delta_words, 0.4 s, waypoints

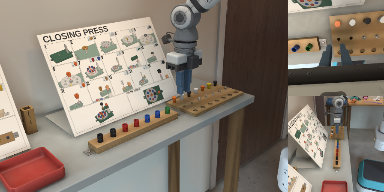R 111 358 921, -2 100 0, 76 1 64, 19. Camera 424, -1 38 93, 100 3 0

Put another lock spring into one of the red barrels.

R right 55 down 15 away 49 tipaway 0
